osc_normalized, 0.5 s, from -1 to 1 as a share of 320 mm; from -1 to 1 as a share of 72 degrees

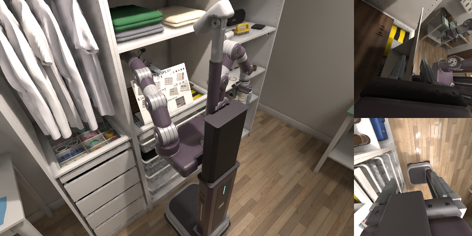R 74 -460 158, 0 0 -100, -100 -3 0, 93. L 494 -76 348, -30 -72 -62, -91 2 41, 40. Base. Camera -562 606 959, 61 -48 -63, -64 -77 -4

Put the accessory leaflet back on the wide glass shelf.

[0.000, 0.000, 0.000, 0.000, 0.000, 0.000, -1.00, 0.034, 0.001, 0.089, 0.023, -0.038, -0.008, 0.15, 0.000, 0.000, 0.000]
